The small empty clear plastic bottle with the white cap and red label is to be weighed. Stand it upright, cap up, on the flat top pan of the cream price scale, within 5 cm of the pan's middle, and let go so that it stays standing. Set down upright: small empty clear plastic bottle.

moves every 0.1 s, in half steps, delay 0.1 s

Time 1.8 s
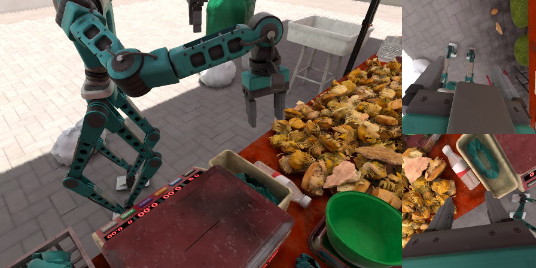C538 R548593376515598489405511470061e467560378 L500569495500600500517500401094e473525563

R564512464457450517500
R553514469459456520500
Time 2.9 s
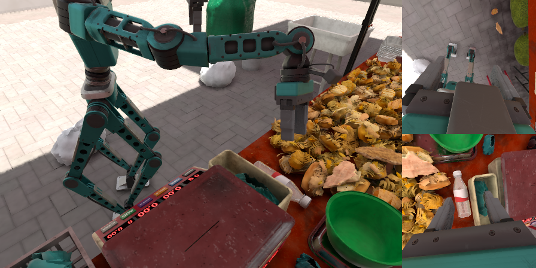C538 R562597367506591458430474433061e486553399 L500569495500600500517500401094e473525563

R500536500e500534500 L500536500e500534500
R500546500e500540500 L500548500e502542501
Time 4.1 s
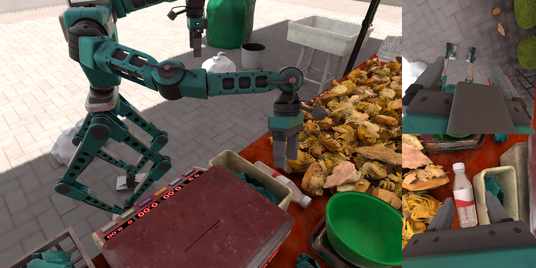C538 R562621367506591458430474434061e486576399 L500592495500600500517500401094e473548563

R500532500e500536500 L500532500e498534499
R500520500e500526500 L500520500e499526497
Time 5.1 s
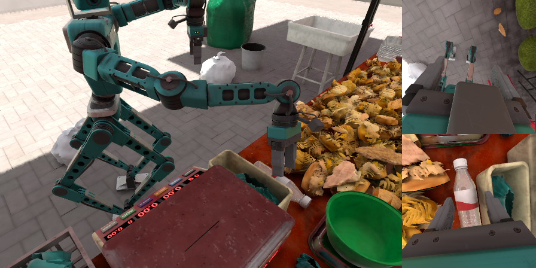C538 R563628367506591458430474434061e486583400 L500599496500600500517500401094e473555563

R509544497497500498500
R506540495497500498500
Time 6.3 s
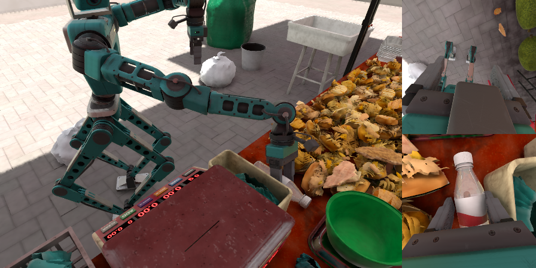C538 R564643365508590456429474434061e489587406 L500599496500600500517500401094e473555563

hold
hold
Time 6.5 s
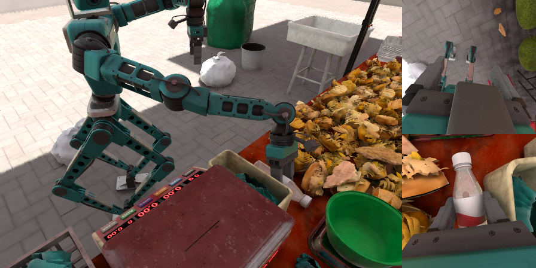C538 R564643365508590457429475434054e488587405 L500599496500600500517500401094e473555563

hold
hold
R503488502
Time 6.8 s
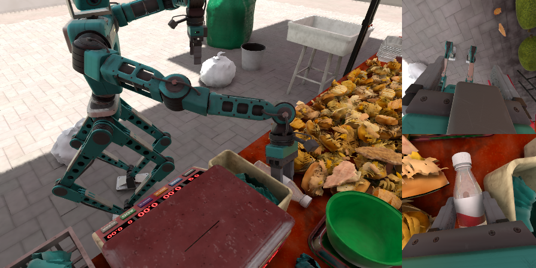C538 R564643365508590457429475434052e488587405 L500599496500600500517500401094e473555563

R507472507
R507458507
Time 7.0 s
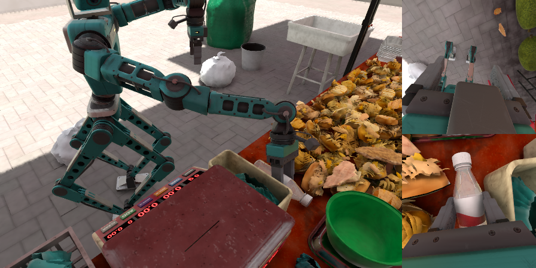C538 R565641365508590457429475434052e488587405 L500599496500600500517500401094e473555563

R505450506
R502438501
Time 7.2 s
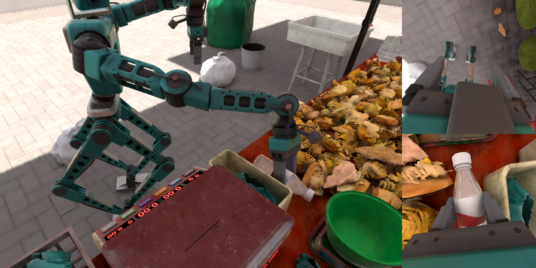C538 R565638366508590457429475434052e489585406 L500599496500600500517500401094e473555563

R498428499
R493424493495502497500
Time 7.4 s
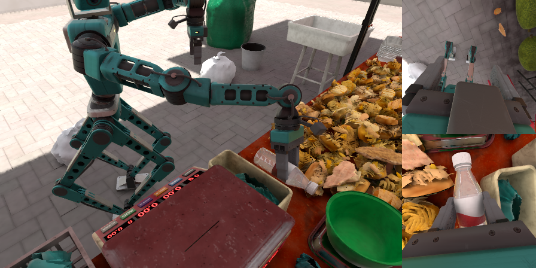C538 R566629366508590457429475434052e489582405 L500599496500600500517500401094e473555563

R486424485488502489500
R479426474479504481500
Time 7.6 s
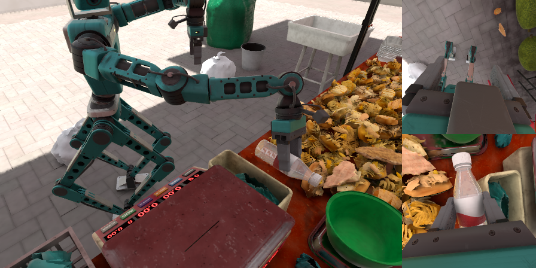C538 R565620366510588454428474435052e488580401 L500599496500600500517500401094e473555563

R472426466473506476500
R466430462469506471500
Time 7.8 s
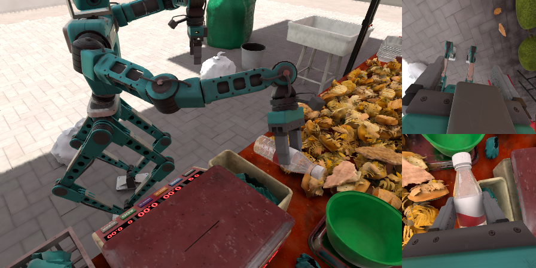C538 R563614363515585449426475438052e482581393 L500599496500600500517500401094e473555563

R459436457466506469500
R452442453463506470500
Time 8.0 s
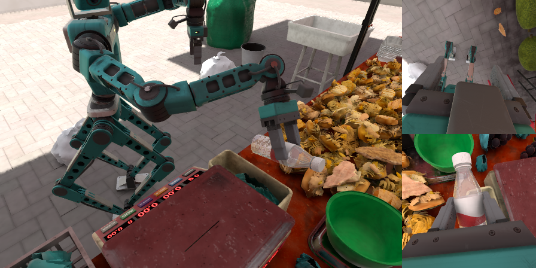C538 R558605358524573436421476444052e476582385 L500599496500600500517500401094e473555563

R448448452463504469500
R445454450463502470500
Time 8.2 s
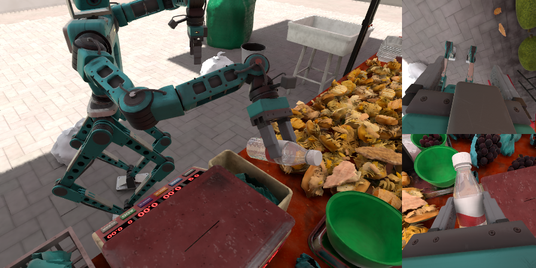C538 R554600354529563428418478448052e468583377 L500599496500600500517500401094e473555563

R441458448463500469500
R436464444463498470500
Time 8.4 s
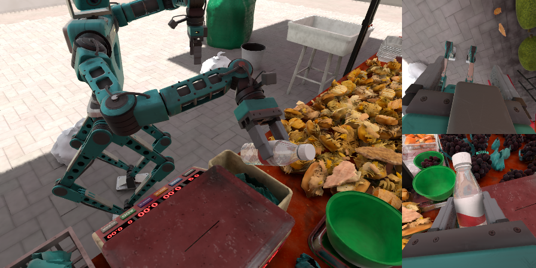C538 R546593347536544418414481452052e459582371 L500599496500600500517500401094e473555563

R432468441464498471500
R429474441464496471500
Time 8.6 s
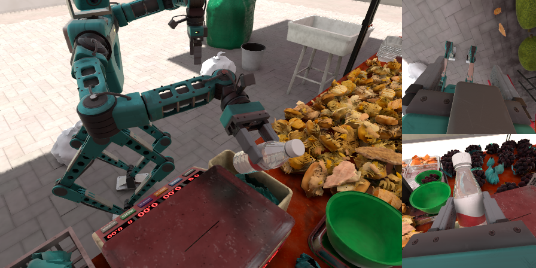C538 R539590340541528413413485454052e449579365 L500599496500600500517500401094e473555563

R426482442463494469500
R423488440463494470500e418452485
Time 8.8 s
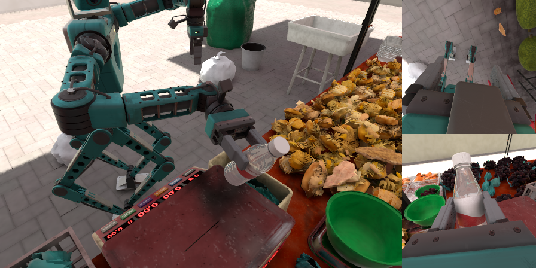C538 R531587334545510411412488454052e439574361 L500599496500600500517500401094e473555563

R423496440464492471500e430460493
R428506443469492471500e452468499
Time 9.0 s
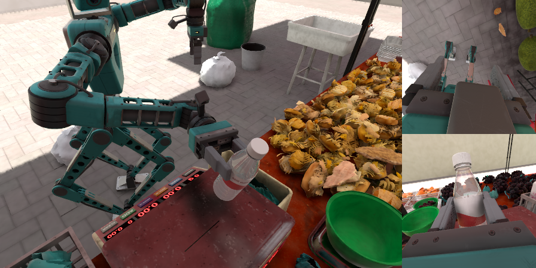C538 R522586327548492412412492453052e429569360 L500599496500600500517500401094e473555563

R435512450474494475500
R450518463479494478500
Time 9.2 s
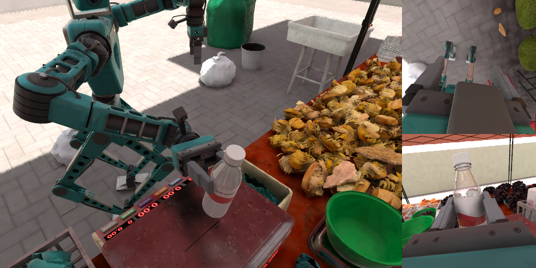C538 R514587321549478416413495451052e424565359 L500599496500600500517500401094e473555563

R464520475484494481500
R479524485488496489500
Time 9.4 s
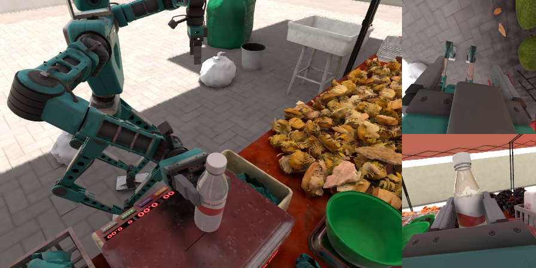C538 R509589318549467419414498449052e422564359 L500599496500600500517500401094e473555563

R488522492493498495500
R494514498
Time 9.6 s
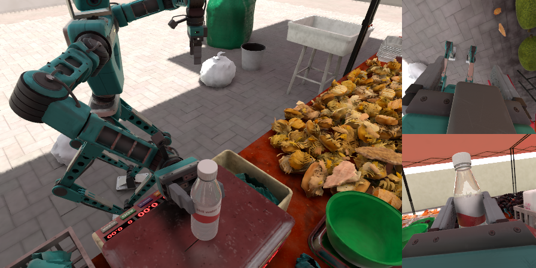C538 R507592316549463421415499447052e423564359 L500599496500600500517500401094e473555563

R497504501501502498500
hold
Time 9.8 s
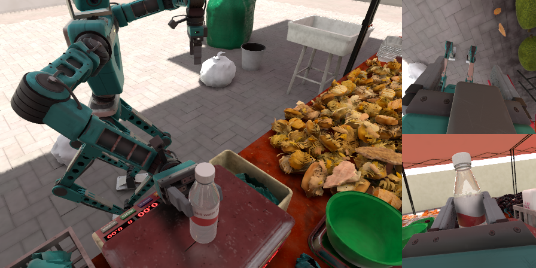C538 R506593316549462421415499447052e424565359 L500599496500600500517500401094e473555563

R503500499500500500500
hold
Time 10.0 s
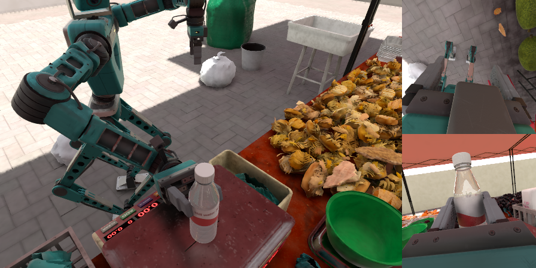C538 R507593316548462421415500448052e424565359 L500599496500600500517500401094e473555563

R500502500
R500506500
